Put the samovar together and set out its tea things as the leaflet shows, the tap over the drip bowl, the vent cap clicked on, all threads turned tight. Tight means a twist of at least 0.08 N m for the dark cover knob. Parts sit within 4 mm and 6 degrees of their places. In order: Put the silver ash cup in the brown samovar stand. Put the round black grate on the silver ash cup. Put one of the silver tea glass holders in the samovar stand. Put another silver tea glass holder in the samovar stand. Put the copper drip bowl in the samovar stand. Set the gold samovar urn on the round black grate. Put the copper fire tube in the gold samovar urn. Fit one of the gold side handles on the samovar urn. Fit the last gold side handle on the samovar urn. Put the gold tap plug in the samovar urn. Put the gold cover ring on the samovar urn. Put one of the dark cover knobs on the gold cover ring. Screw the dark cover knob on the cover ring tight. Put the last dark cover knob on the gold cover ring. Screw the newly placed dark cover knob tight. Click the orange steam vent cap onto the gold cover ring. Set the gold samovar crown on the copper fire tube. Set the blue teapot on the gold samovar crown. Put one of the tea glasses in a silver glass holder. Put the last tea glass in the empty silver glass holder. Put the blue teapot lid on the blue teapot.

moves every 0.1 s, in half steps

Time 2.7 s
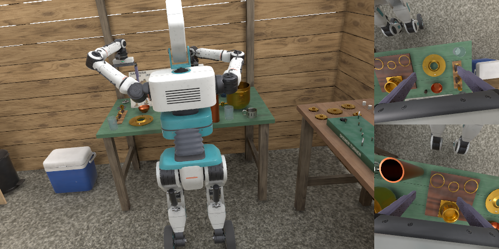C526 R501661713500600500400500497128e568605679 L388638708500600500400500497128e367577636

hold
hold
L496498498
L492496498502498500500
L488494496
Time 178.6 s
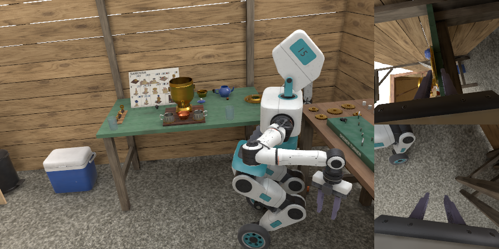C526 R623719468500600500568500426046e555658498 L642715765410503543502600498028e691639724

L550610477463480448500
L544620478469478444514
L544622478475476442500
L548620477481474442503
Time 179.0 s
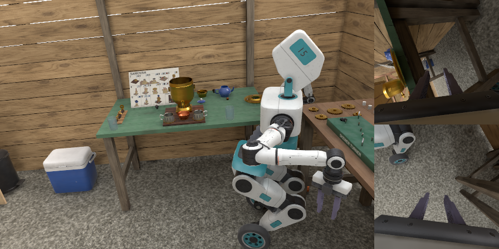C526 R623718468500600500568500426046e555658498 L654743759417551520547585477043e681640733

L552618477487470442500
L554616479491464442504
L556614481493460444500
L558610481495458448503
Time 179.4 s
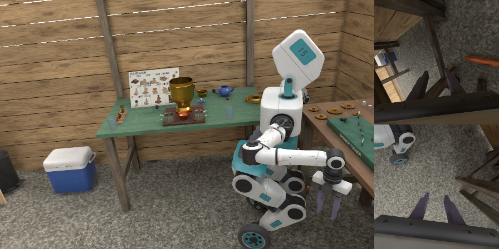C526 R623718468500600500568500426046e555658498 L666768755444583497582556490050e673646740

L556610483499454452500
L554610485502450456504
L548610483502448460500
L542608482504448464503
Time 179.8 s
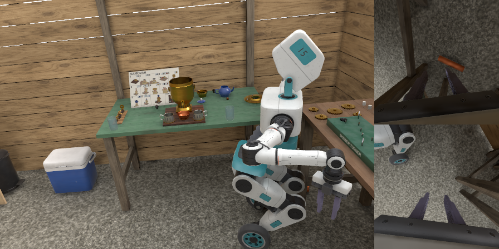C526 R623718468500600500568500426046e555658498 L677792751478596482594526523057e668659745

L532608478504448472500
L524608474504448478503
L516606466506450482500
L508604462506452486503
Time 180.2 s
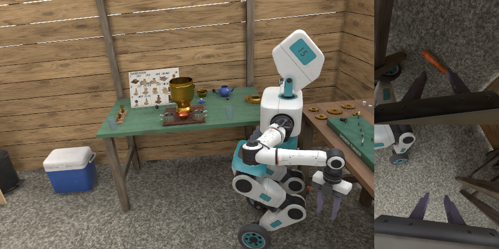C526 R623718468500600500568500426046e555658498 L683816745502598482580509559063e664678746

L502600456506456492500
L495598452506460496503
L491596446508462498500
L485594444510464500503
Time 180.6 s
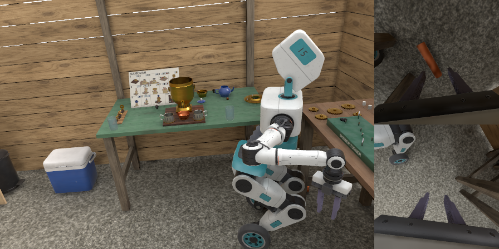C526 R623718468500600500568500426046e555658498 L682838735511599488558504581069e662698741

L485590440512468502500
L481588442516470502504
L485578450522474502500
L490566462524480502500
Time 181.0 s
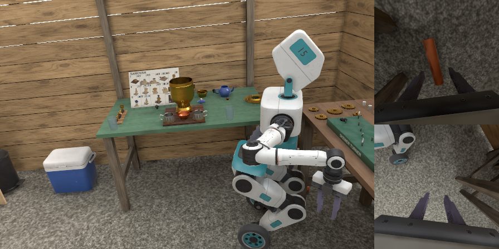C526 R623718468500600500568500426046e555658498 L679855723511599500540496592076e669715727

L498544480524488500500
L500526492520494500500
L502512500
L500504500504498500500
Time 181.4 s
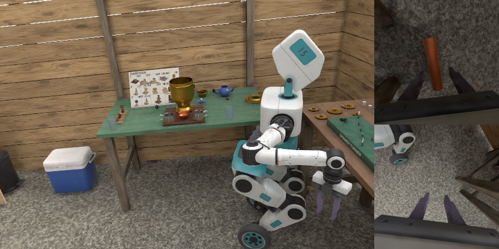C526 R623718468500600500568500426046e555658498 L679864719511598516532482593076e673723716

hold
hold
L496502502498502498500
L492502504498502496500
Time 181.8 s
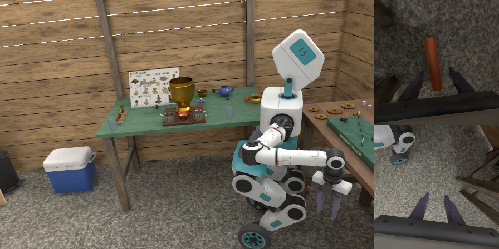C526 R623718468500600500568500426046e555658498 L679864719511598516532481593076e673723716

L488504506498500494500
L488504506496500490500
L486502506496502490500
L488502506498502494500
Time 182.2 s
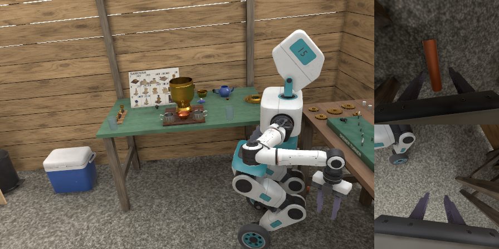C526 R623718468500600500568500426046e555658498 L676865721517597514531481593076e666724719

L494502502498500496500
hold
hold
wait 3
L500500498
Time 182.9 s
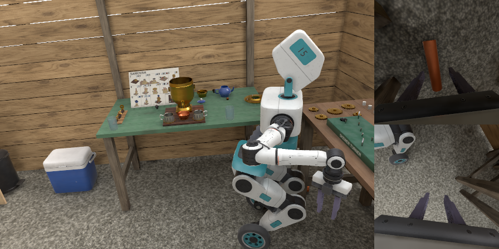C526 R623718468500600500568500426046e555658498 L675865721519597513531481593076e664725720

hold
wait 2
R500504500 L500504500
R500514500e500512500 L500516500e500516500
R500530500e500530500 L500532500e502532502
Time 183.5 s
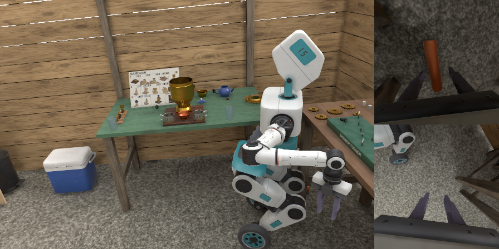C526 R623720468500600500568500426046e555659498 L675867721519597513531481593076e664726719

R500544500e500542500 L500546498e500544498
R500554500e498542502 L502552500e494552492
R500550500e498542500 L500550500e496550492
R500544500e500542500 L498544502e498544498
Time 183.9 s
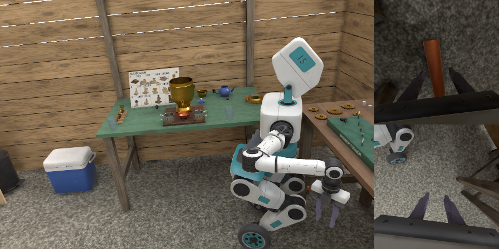C526 R623730468500600500568500426046e555668498 L676876721519597513531481593076e663737718

R500540500e500542500 L500540500e500540502
R500540500e500542500 L500540500e502540502
R500536500e500542500 L500538500e504538504
R500528500e500542500 L500528502e506530512
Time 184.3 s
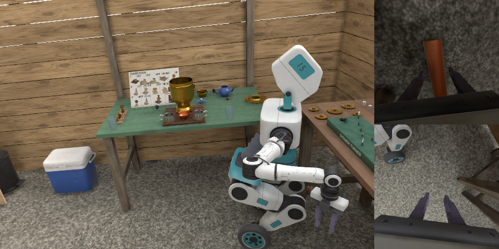C526 R623739468500600500568500426046e555677498 L675886721519597513531481593076e664746718

R500514500e500526500 L500512502e506514510
Le502502504
hold
hold
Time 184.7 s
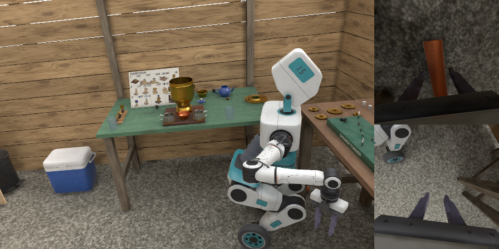C526 R623741468500600500568500426046e555680498 L675888721519597513531481593076e664747720

hold
L502508500
L502516500500502500500
L504524500
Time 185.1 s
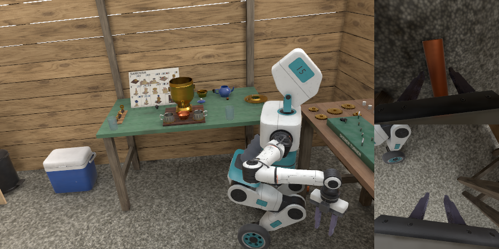C526 R623741468500600500568500426046e555680498 L676890721519597513531481593076e664749718

L504526504
L506526504
L506524502
L502518502
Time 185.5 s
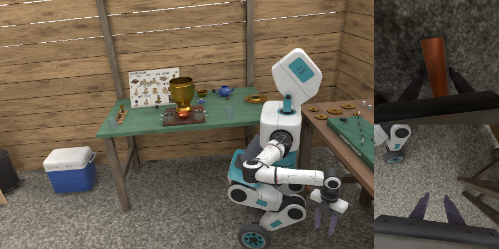C526 R623741468500600500568500426046e555680498 L677896722519597513532481593076e660754712

L500512502
L502508502502502500500
L502506500
L502502500500500500500
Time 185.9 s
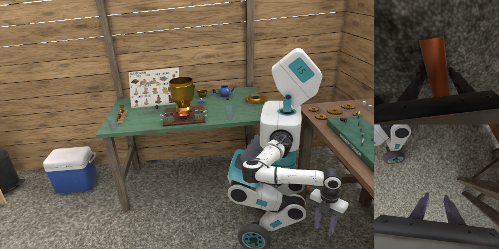C526 R623741468500600500568500426046e555680498 L677897722519597514532481593076e659757709

hold
hold
L500500500500500500469
hold
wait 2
